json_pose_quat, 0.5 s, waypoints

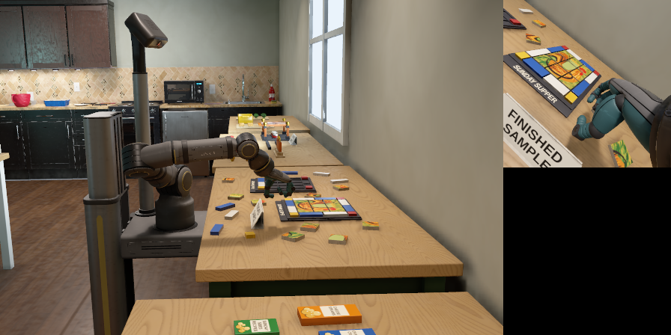R 397 -152 82, -2 26 -96, 99 12 1, 18, tips 14 18 90, 14 61 92, 5 37 62. Base. Camera 256 -1680 476, 4 98 -19, 100 -4 -1
{"arm": {"position": [0.397, -0.152, 0.082], "rotation": [0.098, -0.656, -0.743, -0.092], "gripper": 0.018, "thumb": [0.014, 0.018, 0.090], "index": [0.014, 0.061, 0.092], "middle": [0.005, 0.037, 0.062]}, "base": [0.000, 0.000, 0.000]}

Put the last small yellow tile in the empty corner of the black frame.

{"arm": {"position": [0.313, -0.258, 0.079], "rotation": [0.096, -0.641, -0.757, -0.081], "gripper": 0.019, "middle": [0.005, 0.037, 0.063]}}
